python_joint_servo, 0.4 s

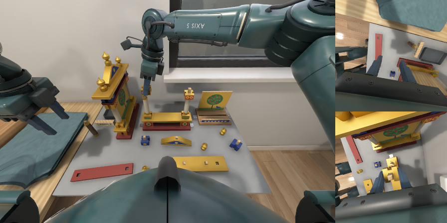R joints 111 5 -102 73 -60 74 -26, 482 83 239, 0 26 -96, 100 1 0, 35. L joints 112 81 -91 128 -74 104 -41, 317 328 231, 0 0 -100, 100 1 0, 48. Torso joints 303. Base. Head 0 46. Camera 110 0 492, 70 0 -72, 0 -100 0
right.servo_j([1.941, 0.089, -1.774, 1.279, -1.055, 1.283, -0.452])
right.gripper.move(0.035)
left.servo_j([1.953, 1.422, -1.594, 2.236, -1.298, 1.813, -0.710])
left.gripper.move(0.048)
torso.move(0.303)
base.move(0.000, 0.000, 0.000)
head.move(-0.001, 0.798)

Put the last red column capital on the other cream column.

right.servo_j([1.934, 0.064, -1.774, 1.258, -1.058, 1.279, -0.448])
right.gripper.move(0.025)
